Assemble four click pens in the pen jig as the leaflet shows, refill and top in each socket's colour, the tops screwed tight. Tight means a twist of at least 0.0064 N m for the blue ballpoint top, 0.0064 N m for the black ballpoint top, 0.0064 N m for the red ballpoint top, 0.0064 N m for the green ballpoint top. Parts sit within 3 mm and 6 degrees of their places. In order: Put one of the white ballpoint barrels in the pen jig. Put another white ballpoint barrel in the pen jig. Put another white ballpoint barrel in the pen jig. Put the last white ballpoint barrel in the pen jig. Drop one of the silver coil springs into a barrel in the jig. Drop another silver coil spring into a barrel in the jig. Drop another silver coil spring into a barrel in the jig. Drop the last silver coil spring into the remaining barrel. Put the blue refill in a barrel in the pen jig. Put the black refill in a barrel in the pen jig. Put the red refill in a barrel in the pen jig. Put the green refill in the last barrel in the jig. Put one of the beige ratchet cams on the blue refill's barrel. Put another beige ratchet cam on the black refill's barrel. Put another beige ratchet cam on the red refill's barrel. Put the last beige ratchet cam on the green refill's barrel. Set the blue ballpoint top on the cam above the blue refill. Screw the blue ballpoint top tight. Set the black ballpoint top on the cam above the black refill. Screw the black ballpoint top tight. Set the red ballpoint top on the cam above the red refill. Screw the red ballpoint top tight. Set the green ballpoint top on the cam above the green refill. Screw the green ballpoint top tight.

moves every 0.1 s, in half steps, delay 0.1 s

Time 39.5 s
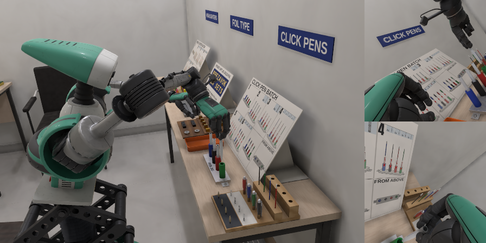C523 R521616485505600495570493429002t515536625i523555626m506552625r490541560l478541555e471555426 L500626560551574455437567540008t515465625i521442625m504441626r488441622l472439610e384599623

hold
hold
hold
R500504496504500498500t500505499m500499500
R499510494506500499500
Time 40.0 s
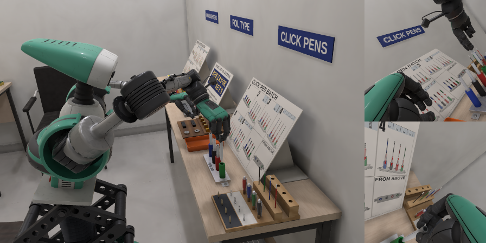C523 R521617485505600495570493429002t515536625i523555626m506552625r490541560l478541555e471556426 L500625560551574455437567540008t515465625i521442625m504441626r488441622l472439610e384599623

R499524494506500499500
R500538498e506510499
R500548500e509512505
R500552500t500505498m500497498e511514507
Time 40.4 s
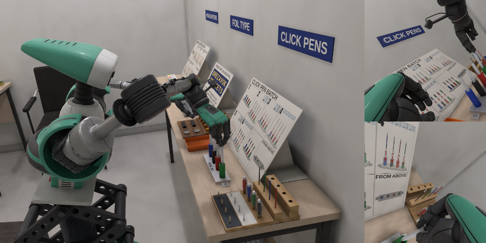C523 R521622485506600499570495429003t515537625i523555626m506553626r490541560l478541555e472558424 L500625560551574455437567540008t515465625i521442625m504441626r488441622l472439610e384599623

R500548500
R498540500
R498524500
hold
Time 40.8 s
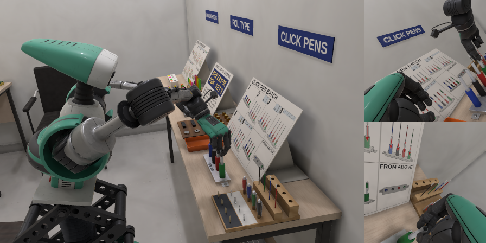C523 R521632485505600499570496429002t515536624i523555626m506553625r490541560l478541555e475561425 L500625560551574455437567540008t515465625i521442625m504441626r488441622l472439610e384599623

hold
hold
Rt500503500i500498500m500499500
R500500500t500501500i500499500m500499500
Rt500499500i500501500m500501500
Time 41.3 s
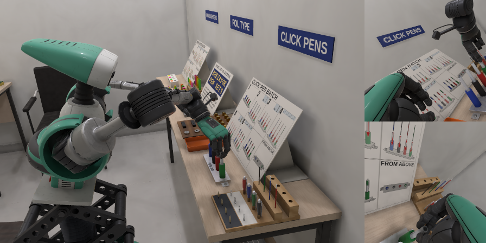C523 R521632485505600499570495429003t515536625i524555626m506553626r490541560l478541555e475561425 L500625560551574455437567540008t515465625i521442625m504441626r488441622l472439610e384599623

Rt500498499i500502499m500502499
R500500500t500498500i500503500m500503500
R500498500t500497500i500504500m500503500
R500486500t500492500i500509500m500511500r500500502l500500501
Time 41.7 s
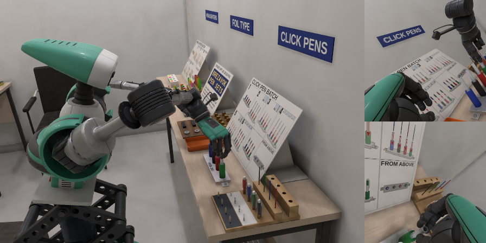C523 R521633485505600499570495429009t515533625i524558626m506556626r490541560l478541555e475561425 L500625560551574455437567540008t515465625i521442625m504441626r488441622l472439610e384599623

R500472500t500487500i500513500m500515500l500499503
R500456500t500484500i500516500m500517500r500500503l501498503
R498450500t500489500i500512500m500513500l501499503
R498454500m500507500r500500502l500500502e486480498
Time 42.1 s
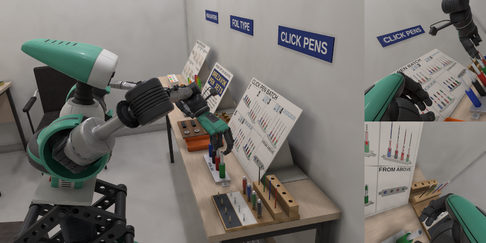C523 R521626485506600499570495429038t514520625i524573626m506572625r490541563l479539558e474560425 L500625560551574455437567540008t515465625i521442625m504441626r488441622l472439610e384599623

R500466500r499500502
R500482500t501500500l500500501
hold
Rr500499501
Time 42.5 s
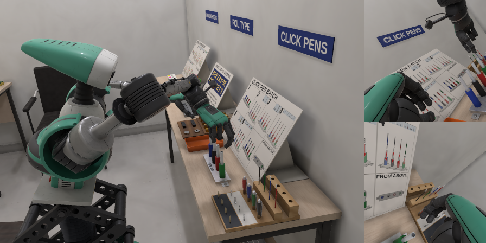C523 R521621485505600499570495429045t515516624i524577625m506577625r490541565l478539559e472557424 L500625560551574455437567540008t515465625i521442625m504441626r488441622l472439610e384599623

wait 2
Rt500499500i500501500m500499500
Rt499493501i498509501m499490495
Rt500483501i496516501m499475479
Rt500476499i495523499m500469460
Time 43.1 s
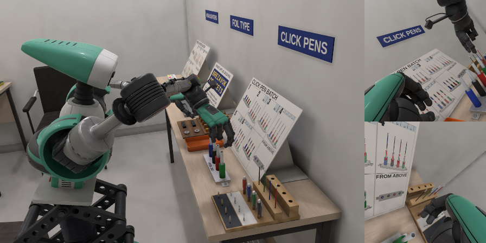C523 R521621485505600499570495429048t515513625i523582626m506570622r490540566l479539560e472557424 L500625560551574455437567540008t515465625i521442625m504441626r488441622l472439610e384599623

Rt500478498i494519498m500481462
Ri495512497m501492475
Rm501499488
Rm500499494
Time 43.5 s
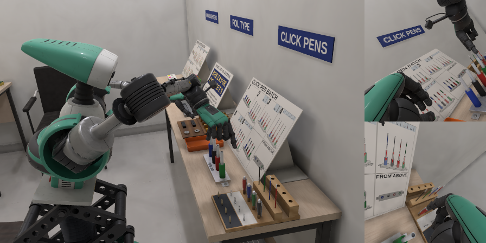C523 R521621485505600499570495429071t515489623i516604624m506544580r490540566l479539560e472557424 L500625560551574455437567540008t515465625i521442625m504441626r488441622l472439610e384599623

Rm500500496
hold
R500498498500502500500t501508502i500492502
R502498484500504500500t501513502i500486502
R504498468500510502500t500516501i500483501
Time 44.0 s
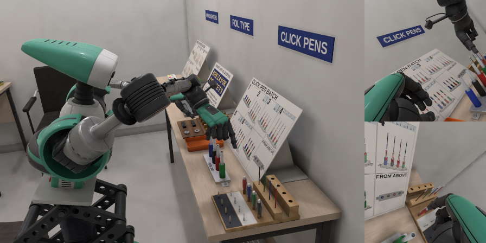C523 R521621485505600499570495428069t515489623i515604624m506544575r490540566l479539560e472557424 L500625560551574455437567540008t515465625i521442625m504441626r488441622l472439610e384599623

R508500447502516504500t500512500i500487500
R510500431502520504500t500510500i500488500
R511502421502524504500t500512500i500493500e487508456
R511504421502528504500t500506500i500495500e486506460
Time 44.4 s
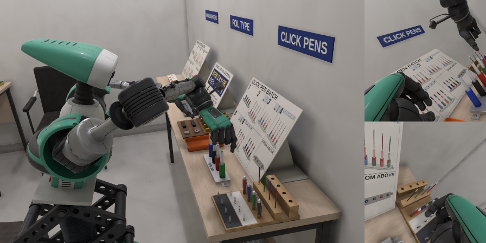C523 R522621475503600499562497422043t515506624i515584625m506544574r490540566l479539560e471558418 L500625560551574455437567540008t515465625i521442625m504441626r488441622l472439610e384599623

R510512429502526504500t500504500i500495500
R509524439502520504500t500502500
R505544454t500503500
R504558468498504502500t500500499
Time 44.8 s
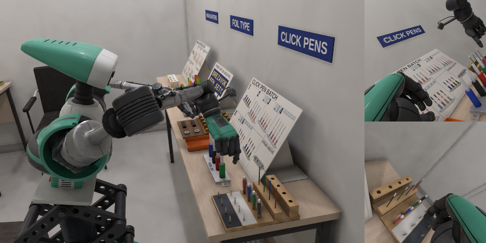C523 R525623461500600500548500412032t515514625i515577625m506544574r490540566l479539560e468561411 L500625560551574455437567540008t515465625i521442625m504441626r488441622l472439610e384598623

R502554484t500504499i500495499m500500498r500501498l500500499
R501540494t500501500i500499500m500500499r500501500l501500500
R500520500i500501500m500500501e504502504
Rm500500501r500500501l500500501
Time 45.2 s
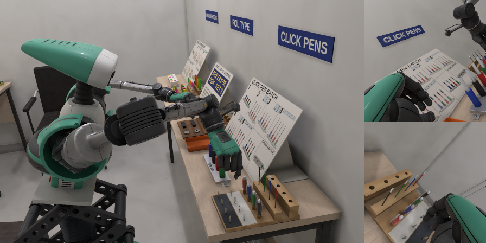C523 R525634456499600500547500412027t515517624i515575625m506544573r490541565l479539559e470565408 L500625560551574455437567540008t515465625i521442625m504441626r488441622l472439610e384598623

R500500500
R498500500
hold
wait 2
R500510500t500505500i500496500
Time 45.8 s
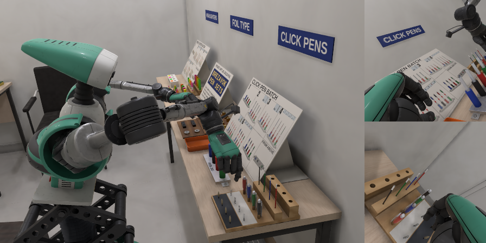C523 R525635456500600500547500412029t515516624i515576625m506544574r490540566l478539560e470565409 L500625560551574455437567540008t515465625i521442625m504441626r488441622l472439610e384599623

R500524498
R500538498t500505500i500496500
R500542498l501500499
R500538498t500504499i500496499m500500498r500500498l501500498
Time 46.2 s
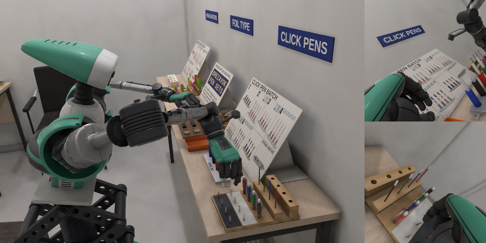C523 R525640456500600499547500412022t515521624i516573625m506544574r490540566l478539560e471566409 L500625560551574455437567540008t515465625i521442625m504441626r488441622l472439610e384599623

R498528498t499500500i499500500m500500501r500499500l501500500
R498514500t500504500i500496500m500500499r500500499l500500499
R498506500t500500501i500500501m500500501r500500501l500500501
Rt500503500i500497500
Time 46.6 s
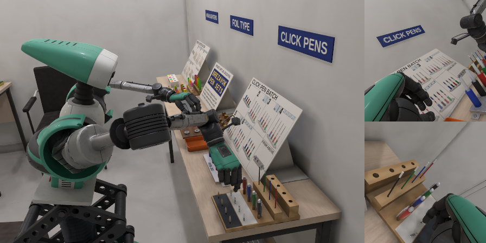C523 R525645456500600500547500412017t515524624i515570625m506543573r490540565l479539559e473569409 L500625560551574455437567540008t515465625i521442625m504441626r488441622l472439610e384599623

Rt500499500i500501500
hold
Rt500498500
hold
R500506500t500505500i500496500
R500520500e504502504
R500526500t500505500i500495500e506506505
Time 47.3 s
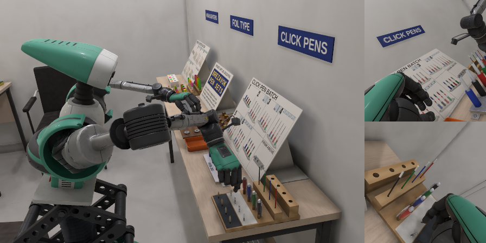C523 R525645456500600500547500412018t515524624i516570625m506543574r490540566l479539560e473569409 L500625560551574455437567540008t515465625i521442625m504441626r488441622l472439610e384599623

R500522500t500504500i500495500e506512501
R500512502t500504500i500495500e504512496
Rt500501500i500499500e502506498
R500500500t500503499i500497499m500500499r500500499l500500499
